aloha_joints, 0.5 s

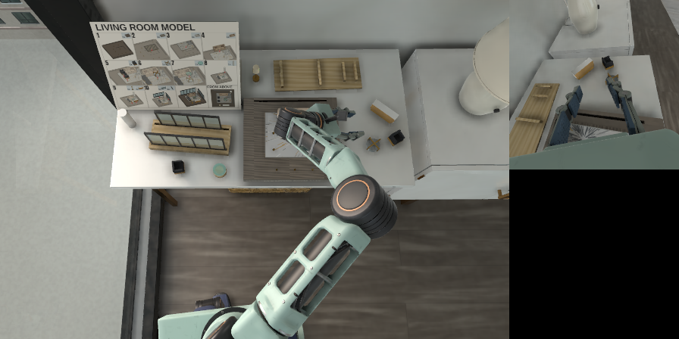R joints 53 74 47 91 58 -73 129, 568 -404 117, 16 -77 -62, -98 -20 1, 58. Torso joints 459. Base. Camera 172 -62 1172, 27 -3 -96, -12 -99 0
[0.926, 1.289, 0.822, 1.580, 1.009, -1.278, 2.251, 0.42, 0.459, 0.000, 0.000, 0.000]

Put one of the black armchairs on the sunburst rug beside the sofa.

[1.049, 1.280, 0.733, 1.618, 0.819, -1.107, 2.260, 0.42, 0.459, 0.000, 0.000, 0.000]
